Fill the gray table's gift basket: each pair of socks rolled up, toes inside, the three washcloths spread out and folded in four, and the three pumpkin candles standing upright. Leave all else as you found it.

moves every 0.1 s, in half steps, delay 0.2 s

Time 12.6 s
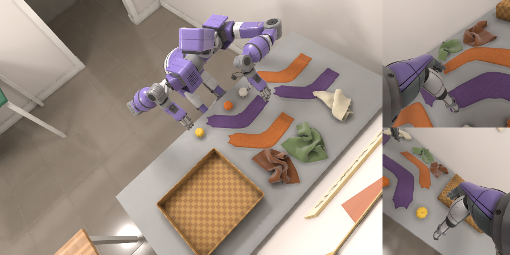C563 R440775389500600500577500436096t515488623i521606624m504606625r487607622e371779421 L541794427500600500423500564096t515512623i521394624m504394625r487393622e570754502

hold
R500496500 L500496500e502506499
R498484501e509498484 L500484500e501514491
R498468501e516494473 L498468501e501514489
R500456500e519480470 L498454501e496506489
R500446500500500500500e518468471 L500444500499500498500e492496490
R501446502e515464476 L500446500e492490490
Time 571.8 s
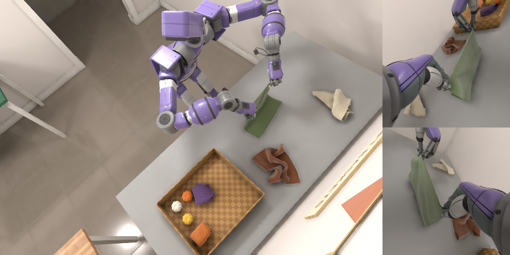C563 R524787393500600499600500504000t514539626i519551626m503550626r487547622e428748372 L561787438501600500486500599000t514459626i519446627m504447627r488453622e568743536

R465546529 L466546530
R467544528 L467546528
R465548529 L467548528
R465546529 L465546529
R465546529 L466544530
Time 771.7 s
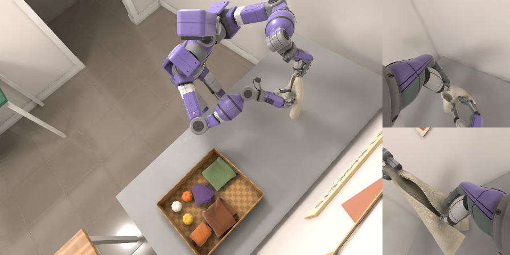C563 R579773409584531545547501412023t515528625i521566625m504565625r487566622e462780380 L583734409506597475402500479000t510463625i517448626m503448626r487453622e567710487

R481492500500504500500
R475490500499506498500
R472490499501506497500
R474488498501506497500
R478486499499506498500
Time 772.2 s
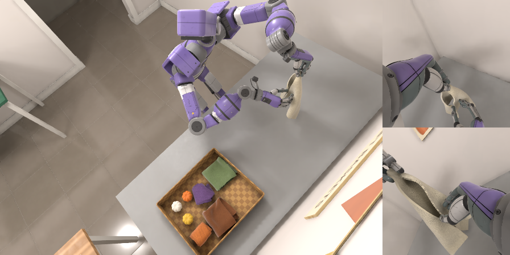C563 R575771409586530542544500410023t515528625i521566625m504565625r487566622e459781380 L583734409505597475402500479000t510463625i517448626m503448626r487453622e567710487

R485480499499508498500e497494497
R489476498501510497500e505492496
R495474497501510497500
R497472499501510497500
R499470498501508497500
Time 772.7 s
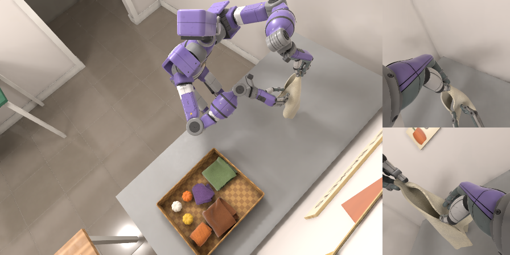C563 R570767408589528536538500407023t515528625i521566625m504565625r487566622e457780380 L583734409506597475402500479000t510463625i517448626m503448626r487453622e567710487

R499470496501508497500
R499474496499508498500
R499478498499508498500
R500484500
R500488500500504500500
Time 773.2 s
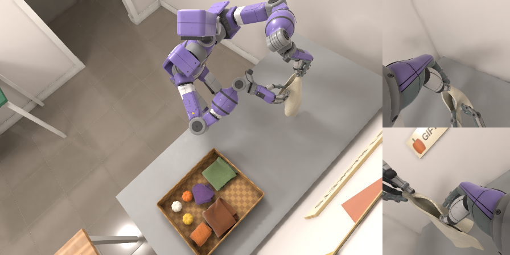C563 R570759407592526529530500405023t515528625i521566625m504565625r487566622e461779380 L583734409506597475402500479000t510463625i517448626m503448626r487453622e567710487

hold
hold
hold
hold
hold
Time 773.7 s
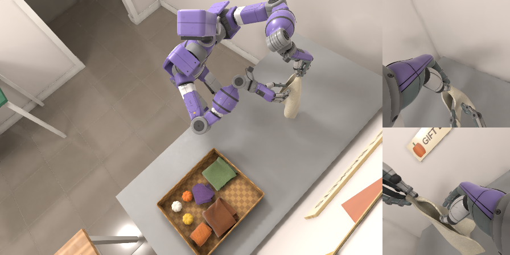C563 R570757407593526526527499404023t515528625i521566625m504565625r487566622e464779380 L583734409506597475402500479000t510463625i517448626m503448626r487453622e567710487

hold
hold
hold
hold
hold
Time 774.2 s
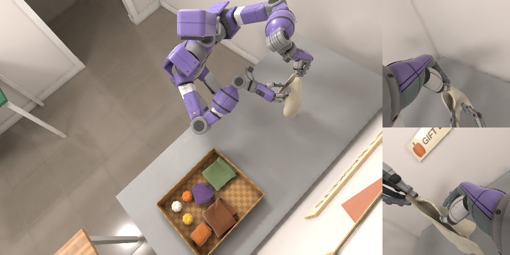C563 R570757407593526526527499404023t515528625i521566625m504565625r487566622e464779380 L583734409506597475402500479000t510463625i517448626m503448626r487453622e567710487

hold
hold
hold
hold
hold
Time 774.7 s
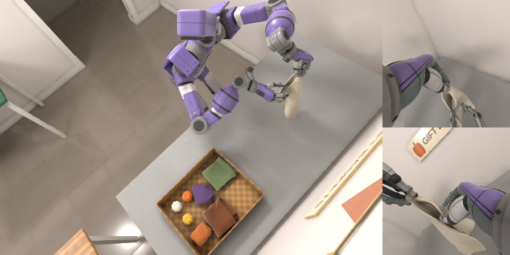C563 R570757407593526526527500404023t515528625i521566625m504565625r487566622e464779380 L583734409506597475402500479000t510463625i517448626m503448626r487453622e567710487

hold
hold
hold
hold
hold
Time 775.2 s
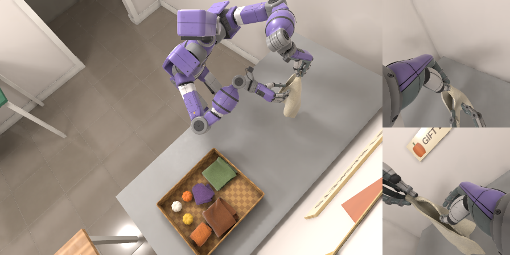C563 R570757407593526526527499404023t515528625i521566625m504565625r487566622e464779380 L583734409506597475402500479000t510463625i517448626m503448626r487453622e567710487

hold
hold
hold
hold
hold
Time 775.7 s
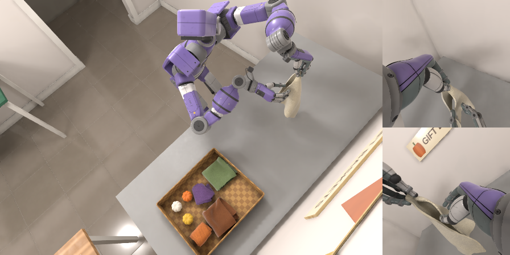C563 R570757407593526526527499404023t515528625i521566625m504565625r487566622e464779380 L583734409506597475402500479000t510463625i517448626m503448626r487453622e567710487

hold
hold
hold
hold
hold
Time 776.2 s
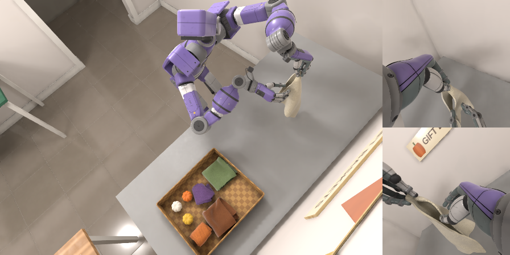C563 R570757407593526526527499404023t515528625i521566625m504565625r487566622e464779380 L583734409506597475402500479000t510463625i517448626m503448626r487453622e567710487

hold
hold
R506500498
R512500498
R520500497502500499500e513494500
R525500498
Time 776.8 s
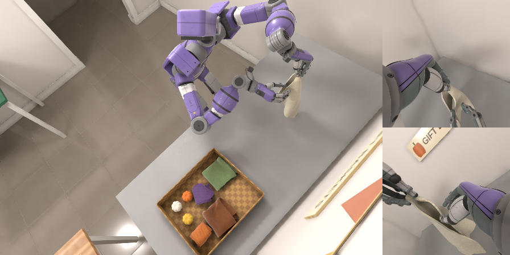C563 R570757407593526526527500404023t515528625i521566625m504565625r487566622e464779380 L583734409506597475402500479000t510463625i517448626m503448626r487453622e567710487

R527498497
R525500498500498500500
R523504499
R520508497
R515512499
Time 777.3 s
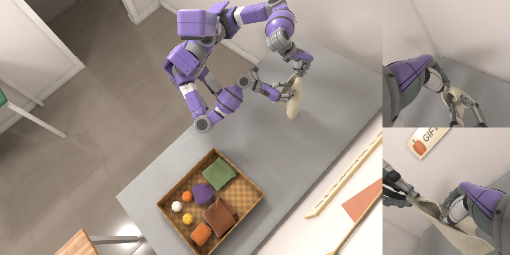C563 R576757406593526527528500404023t515528625i521566625m504565625r487566622e468778381 L583734409506597475402500479000t510463625i517448626m503448626r487453622e567710487

R506518500
R503524501
R498526501
R496528501
R492530503e484512503
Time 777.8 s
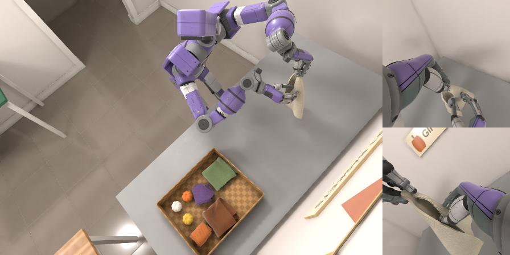C563 R579761406593526527528500404023t515528625i521566625m504565625r487566622e469780383 L583734409506597475402500479000t510463625i517448626m503448626r487453622e567710487

R492530503e484512503
R491532503e484514503
R491532503e484516503
R491530503e482514504
R490528501e483514506
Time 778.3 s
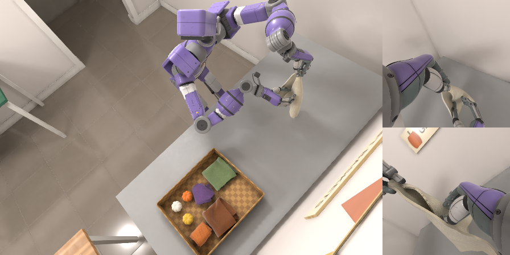C563 R578768407593526527528500404023t515528625i521566625m504565625r487566622e466784384 L583734409505597475402500479000t510463625i517448626m503448626r487453622e567710487

R490530501e480514505
R490530501e480514505
R489528499e480512505
R487528500e480514505
R488528502e480512505
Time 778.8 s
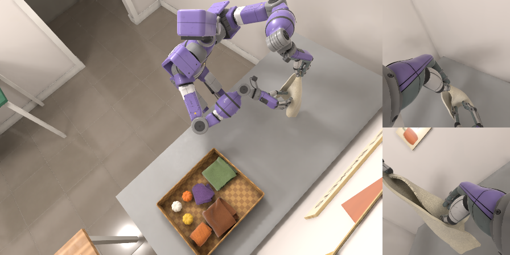C563 R575776407593526527528500404023t515528625i521566625m504565625r487566622e461788385 L583734409506597475402500479000t510463625i517448626m503448626r487453622e567710487

R488526502e482510504
R489526499e482510504
R489526499e482510504
R489526499
R489522499
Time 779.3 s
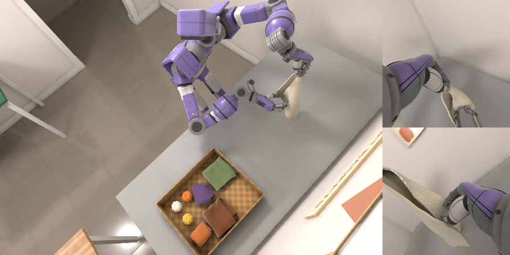C563 R572783407593526527528500404023t515528625i521566625m504565625r487566622e456791386 L583734409505597475402500479000t510463625i517448626m503448626r487453622e567710487

R489522499
R490520501
R490518501
R494514502
R496510501
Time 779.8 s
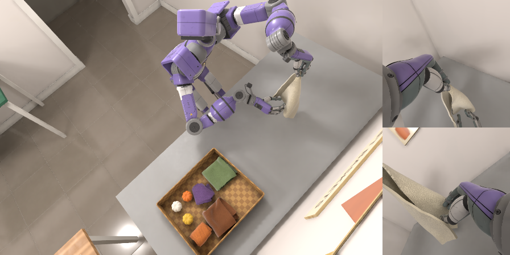C563 R569789407593526527528500404023t515528625i521566625m504565625r487566622e452793387 L583734409505597475402500479000t510463625i517448626m503448626r487453622e567710487

R498506501
hold
hold
hold
hold
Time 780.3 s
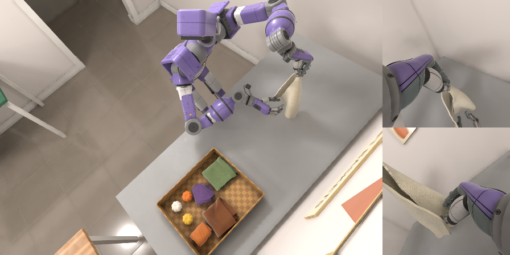C563 R568791407593526527528500404023t515528625i521566625m504565625r487566622e450794388 L583734409505597475402500479000t510463625i517448626m503448626r487453622e567710487

hold
hold
hold
hold
hold
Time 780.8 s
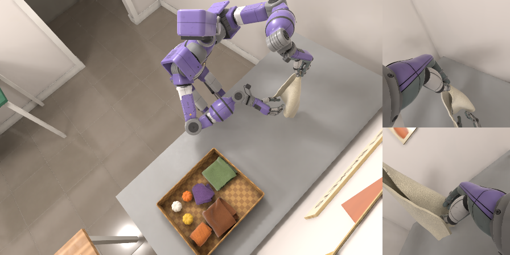C563 R568791407593526527528500404023t515528625i521566625m504565625r487566622e450794388 L583734409506597475402500479000t510463625i517448626m503448626r487453622e567710487

hold
hold
hold
hold
hold
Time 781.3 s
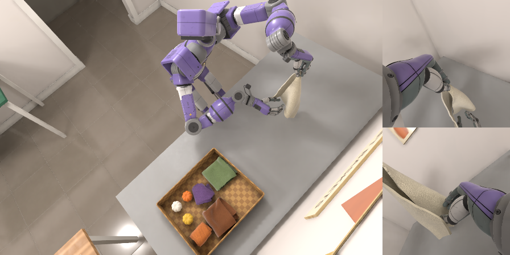C563 R568791407593526527528500404023t515528625i521566625m504565625r487566622e450794388 L583734409506597475402500479000t510463625i517448626m503448626r487453622e567710487

R492500501
R481500500
R470500499500498500500e472488491
R465498501e466484486
R460498501499498503500e462484487
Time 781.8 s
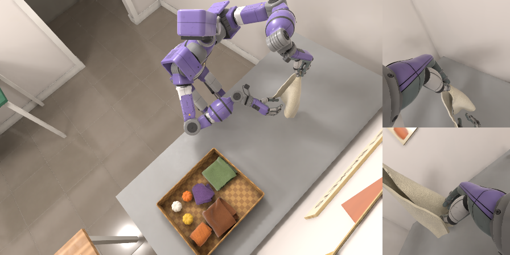C563 R566791407593526527528500404023t515528625i521566625m504565625r487566622e449794388 L583734409505597475402500479000t510463625i517448626m503448626r487453622e567710487

R460500501499498503500
R460498501
R461498505500496500500
R470496510
R479498518
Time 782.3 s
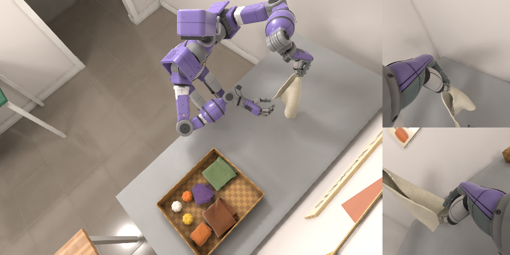C563 R555791408592527529530500405023t515528625i521566625m504565625r487566622e439790385 L583734409505597475402500479000t510463625i517448626m503448626r487453622e567710487

R485498524
R490498527
R501500523
R511502515e520508502
R520504510
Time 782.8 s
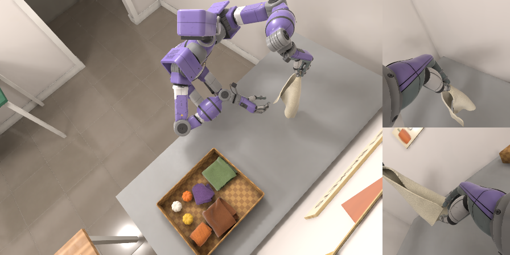C563 R551790413592527530531500405023t515528625i521566625m504565625r487566622e435791386 L583734409505597475402500479000t510463625i517448626m503448626r487453622e567710487

R523506507
R525506506
R525506504
R520504504
R516504503
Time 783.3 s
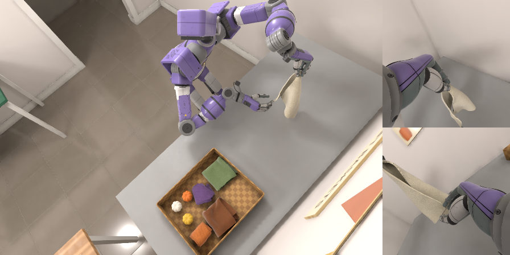C563 R556791415592527530531500405023t515528625i521566625m504565625r487566622e441794388 L583734409506597475402500479000t510463625i517448626m503448626r487453622e567710487

hold
hold
hold
Rt500506500i500495500m500496501r500494500
hold
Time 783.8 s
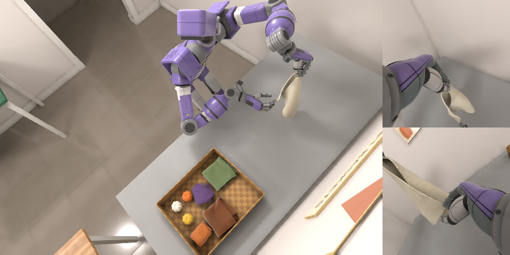C563 R559792416592527530531500405023t515528625i521566625m504565625r487566622e444795389 L583734409506597475402500479000t510463625i517448626m503448626r487453622e567710487

Rt500506500i500495500m500495500r500494500
Rt500505500i500495500m500494500r500494500
Rt500505500i500495500m500494500r500494500
Rt500505500i500494500m500494500r500494500
Rt500505500i500494500m500494500r500494500
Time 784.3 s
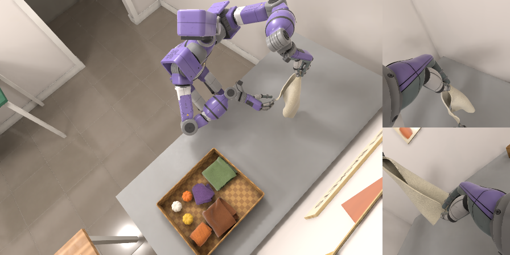C563 R559792416592527530531500405008t515535625i521559626m504558626r487558622e444795389 L583734409506597475402500479000t510463625i517448626m503448626r487453622e567710487

Rt500505500i500494500m500494500r500494500
Rt500506499i500494499m500494499r500494499
Rt500506499i500494498m500495499
hold
Ri499498499m501499499
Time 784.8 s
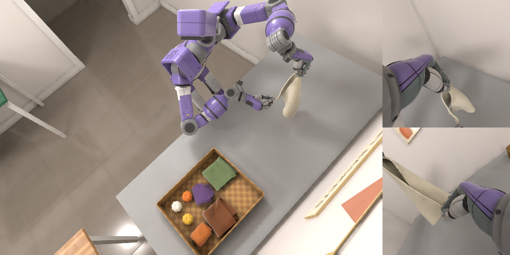C563 R559792416592527530531500405000t515541625i522551626m504549625r487548622e444795389 L583734409506597475402500479000t510463625i517448626m503448626r487453622e567710487

Rt501508497i499495498m501498499
Rt502515494i498490497m501496498
Rt503522490i498485494m500493497
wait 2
Rt503520491
hold
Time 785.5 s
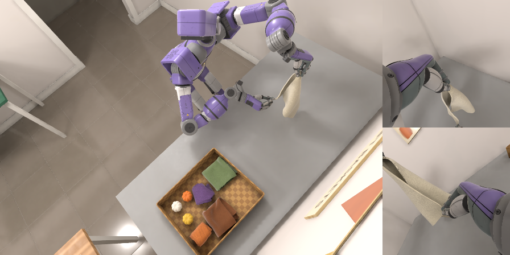C563 R559792416592527530531500405000t514545624i520552626m503547625r487547621e444795389 L583734409506597475402500479000t510463625i517448626m503448626r487453622e567710487

hold
hold
hold
hold
hold
hold
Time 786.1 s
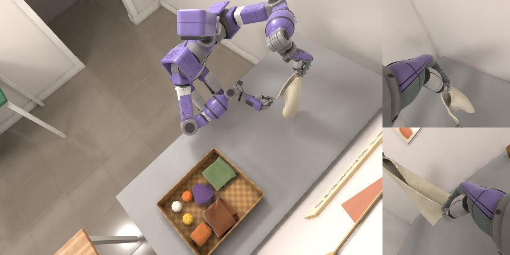C563 R559792416592527530531500405000t514545624i520552626m503547625r487547621e444795389 L583734409506597475402500479000t510463625i517448626m503448626r487453622e567710487

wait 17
Rt503517493i500487495m501497498r500502501
Rt502503497i501500499m501506500r500509501
Rt501488500i500510500m500513501r500513501
Rt501482501i501514500m500514501r500514500
Ri500513500m501514500r501508499
Ri500507500r501508499
Rr500505500
hold
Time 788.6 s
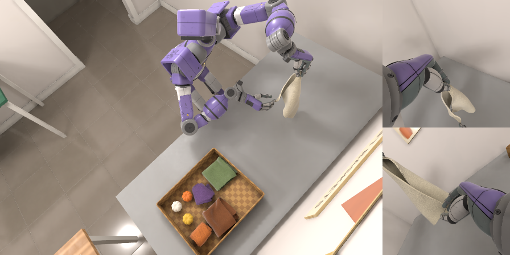C563 R559792416592527530531500405019t515530624i522564626m504562626r487562622e444795389 L583734409506597475402500479000t510463625i517448626m503448626r487453622e567710487

hold
hold
hold
hold
hold
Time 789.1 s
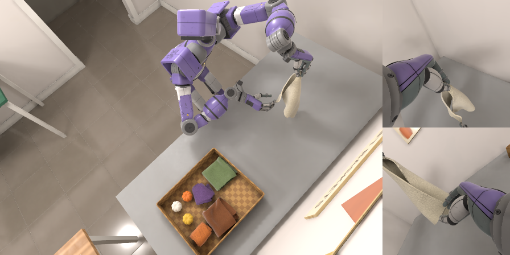C563 R559792416592527530531500405025t515527625i521567626m504567625r487567622e444795389 L583734409506597475402500479000t510463625i517448626m503448626r487453622e567710487

hold
hold
hold
hold
hold
R497500497501498502500
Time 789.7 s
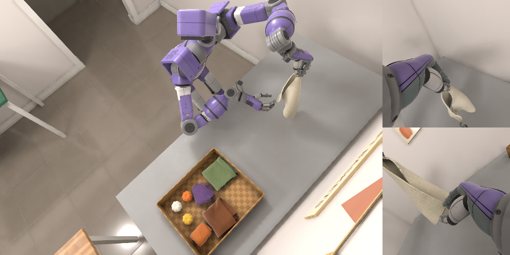C563 R559792416592527530531500405025t515527625i521567626m504567625r487567622e444795389 L583734409506597475402500479000t510463625i517448626m503448626r487453622e567710487

R491498492501494502500
R482496485498488501500
R477494482498484501500
R475494477499480503500
R478494474499478503500
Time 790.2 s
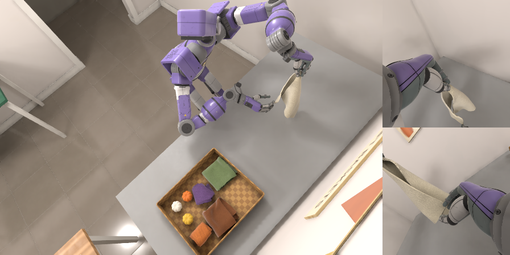C563 R556792414589528535536500407025t515527625i521567626m504567625r487567622e441792387 L583734409505597475402500479000t510463625i517448626m503448626r487453622e567710487

R485496469499476503500e461438471
R491496467499476503500
R498494463499476503500
R502494461501474502500
R502494463501474502500
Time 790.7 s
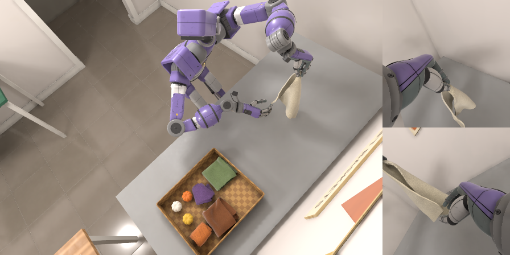C563 R552791407580530552555500416025t515527625i521567626m504567625r487567622e430778380 L583734409506597475402500479000t510463625i517448626m503448626r487453622e567710487

R502494463498476501500
R503494472498482501500
R502496480500490500500
R499498492501494502500
hold
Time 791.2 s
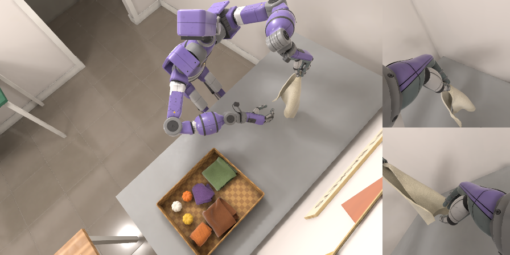C563 R552789399568531566570500428025t515527625i521567626m504567625r487567622e429765375 L583734409506597475402500479000t510463625i517448626m503448626r487453622e567710487

R500500500
hold
hold
hold
hold
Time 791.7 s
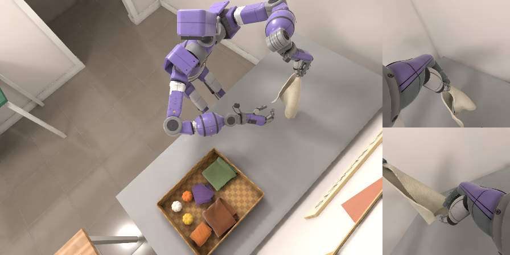C563 R552789399567531568571501430025t515527625i521567626m504567625r487567622e430763374 L583734409506597475402500479000t510463625i517448626m503448626r487453622e567710487

hold
hold
hold
hold
hold
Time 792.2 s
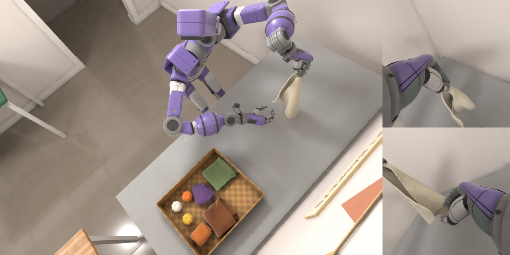C563 R552789399567531568571501430025t515527625i521567626m504567625r487567622e430763374 L583734409506597475402500479000t510463625i517448626m503448626r487453622e567710487

hold
hold
hold
hold
hold
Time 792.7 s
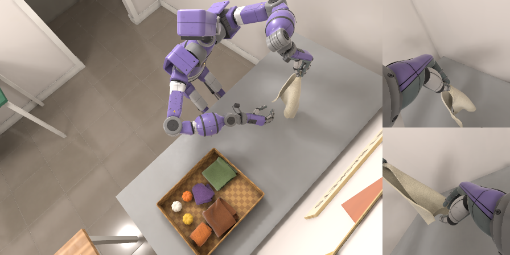C563 R552789399567531568571501430025t515527625i521567626m504567625r487567622e430763374 L583734409506597475402500479000t510463625i517448626m503448626r487453622e567710487

hold
hold
hold
hold
hold
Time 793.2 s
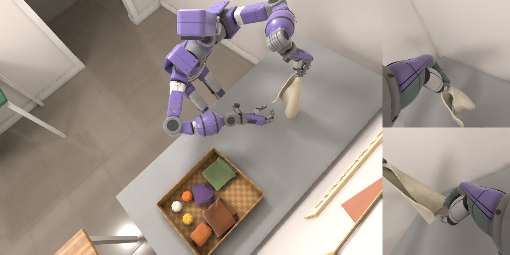C563 R552789399567531568571501430025t515527625i521567626m504567625r487567622e430763374 L583734409506597475402500479000t510463625i517448626m503448626r487453622e567710487

hold
hold
hold
hold
hold
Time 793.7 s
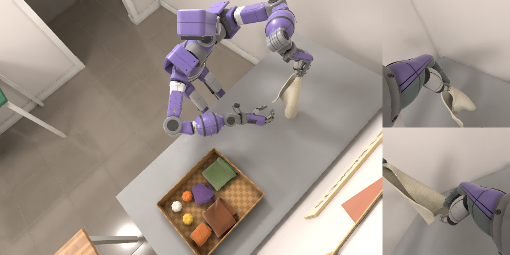C563 R552789399567531568571501430025t515527625i521567626m504567625r487567622e430763374 L583734409506597475402500479000t510463625i517448626m503448626r487453622e567710487

hold
hold
hold
hold
hold
hold
